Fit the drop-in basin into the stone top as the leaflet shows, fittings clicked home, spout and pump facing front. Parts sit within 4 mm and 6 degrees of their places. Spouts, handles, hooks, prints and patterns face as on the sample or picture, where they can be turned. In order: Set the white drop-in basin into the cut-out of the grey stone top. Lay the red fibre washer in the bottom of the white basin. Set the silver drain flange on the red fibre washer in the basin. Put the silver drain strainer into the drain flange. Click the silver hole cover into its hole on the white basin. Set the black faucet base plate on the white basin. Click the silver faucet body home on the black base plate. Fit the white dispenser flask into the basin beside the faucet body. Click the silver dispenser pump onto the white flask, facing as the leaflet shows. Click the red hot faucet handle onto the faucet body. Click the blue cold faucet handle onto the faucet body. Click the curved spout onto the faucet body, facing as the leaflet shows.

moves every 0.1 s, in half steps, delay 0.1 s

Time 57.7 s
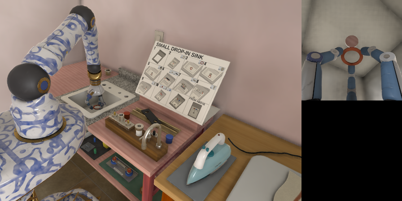C530 R428670511500600499423501564044t500470646i527516646m474514646e432541466

R498534479
R497526489
R497514494
R500510497t500506498i493494497m506497498
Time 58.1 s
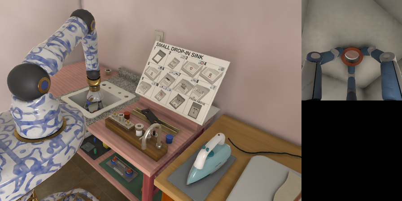C530 R428677506500600498423501564044t500470646i527516646m474514646e432544467

Rt500494502i506503502m494504502
Rt500489504i512508504m489507504
Rt500489504i511507503m489506503
Rt500490503i510507503m490506503
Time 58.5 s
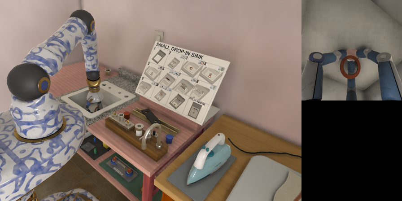C530 R427678505501600498423502564026t500477643i519510643m483509643e431544467

Rt500491502i508505502m491505502
Rt500491501i508505502m491505502
Rt500491502i508505503m491505503
Rt500492502i509505503m491505503
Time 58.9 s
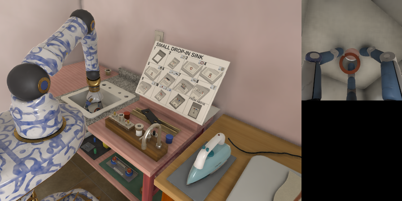C530 R427678505501600498423502564040t500471645i525514644m477512644e431544467

Ri509506503m491505503
Ri509506503m490505503
Ri510506502m490505503
Rt500496501m490505503
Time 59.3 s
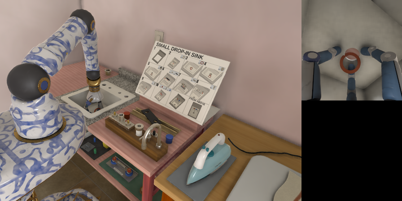C530 R427678505500600498423502564048t500465646i527515645m474514644e432544467

Ri510507502m490505503
Rt500497501m490506503
Rt500496501i509506502m488508503
R500506500t500496501i509506503m487509504
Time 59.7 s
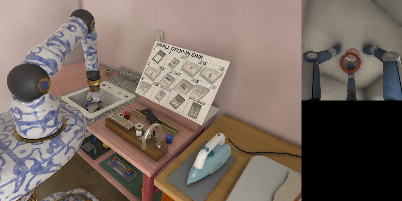C530 R427678505500600498423501564054t500463647i532518646m472515645e432544467

R499504501t500494500i511506502m484511503
R499502501t500491500i515508501m478515502
R497500500t500493499i515508499m477515500
R500502503i508504499m481513499
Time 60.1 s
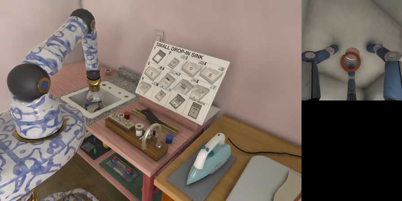C530 R427677505500600498423501564073t500457647i541524648m463521647e432543467

R503502508i497498500m488508499
R503502511i492495500m495503499
R501500510m501499500
R501500504m504497500
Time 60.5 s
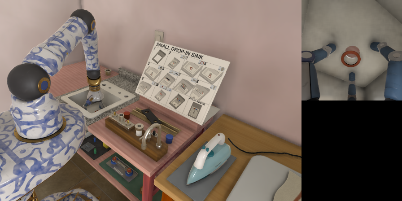C530 R428677507500600498423502564092t500453646i545526647m446532646e432544467

Rm507496501
Rm508494501
Rm509494501
Rm509494500
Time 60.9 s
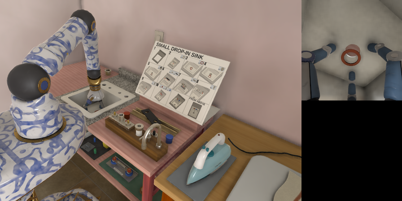C530 R428677507500600498423502564086t500452646i541524647m450529647e432544467

R500502500t500501500m509494500
Rt500503500i497499500m502498500
R501500504501500501500t500508500i493496500m504497500
R503500506t500512500i490494500m508495500
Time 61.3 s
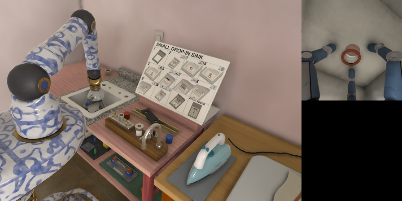C530 R428677507500600498423501564079t500454646i541524647m458524647e432544467

R503500508503500500500t500512500i489494500m511494500
R503498508t500505500i495497499m511494500
R503498506t500504500i495497499m505497500
Ri497498500m505497500
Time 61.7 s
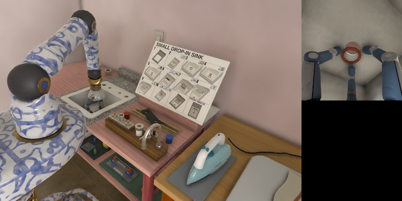C530 R428677509500600500423500564055t500466646i530518647m468519647e433545467

Ri497498499m503499499
Rt500506499i493496498m508496498
R499500496t500501500i499499500m501499500
R497500492i501501501
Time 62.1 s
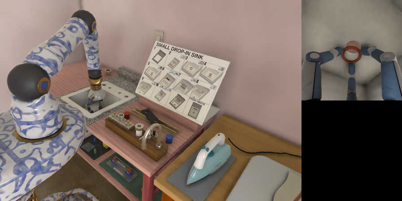C530 R429677509500600500423500564047t500468646i527516646m472516646e433545467

R497500489m498501501
R494500486
R493500485t500499500
R494500486
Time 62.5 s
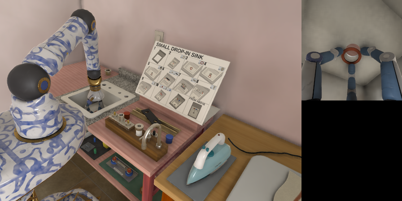C530 R428677508500600500423500564045t500470646i526515646m473515646e432544467

R497500489
R497500492t500497500i503501500m497502500
Rt500495500i505502500m495503500
Ri504502500m495503500
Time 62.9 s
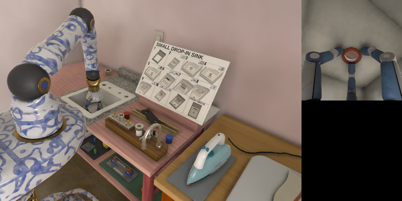C530 R427677505500600500423500564048t500468646i527516647m472516647e431542467

hold
hold
hold
hold
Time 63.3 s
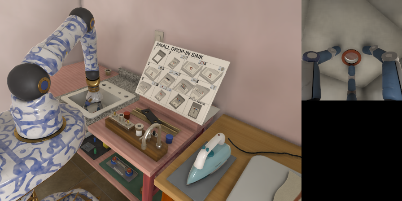C530 R427677505500600500423500564057t500464646i531518647m468519646e431542467

R500498500
R501496501
R503498508m501500500
R503500517
R502502513m501499500
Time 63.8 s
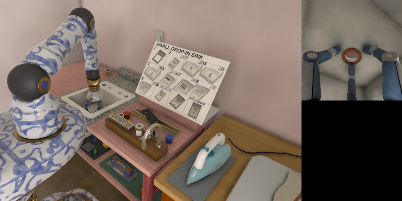C530 R427677506500600500423500564057t500464646i531518647m468519646e432542467

R501502504
R500502500
R500504500
hold
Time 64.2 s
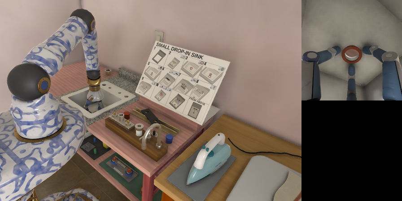C530 R427677507500600500423500564056t500464646i531518647m468518646e432544467

hold
Rt500505500i496498500m504498500
hold
Rt500501500i499499500m501500500
Rt500504499i494497499m506497499
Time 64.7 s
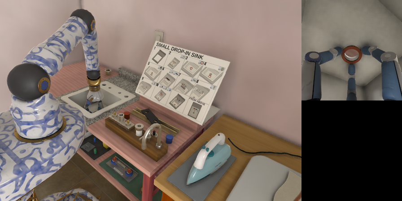C530 R427677507500600500423500564049t500468646i528516646m471516646e432544467

Rt500508498i489494497m511494497
Rt500511497i486492495m514492495
R499500499t500497501i503502501m497502501
R499500496t500494502i506504502m494504502
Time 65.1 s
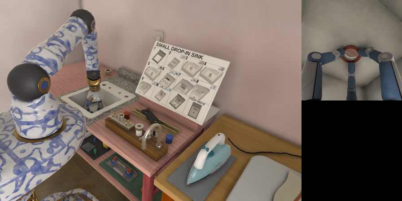C530 R427677507500600500423500564035t500474645i522512645m478513645e432544467

R499500493t500493502i507504502
R499500490t500495502i503502501
R499500490t500496501m499500500
R499502493
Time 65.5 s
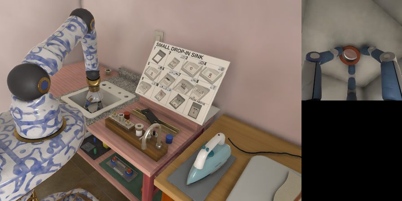C530 R427677505500600500423500564048t500468647i527516647m472516646e431543467

R500502494m501500500
Ri500499500m501500500
Rt500500501
Rt500501500i499499500
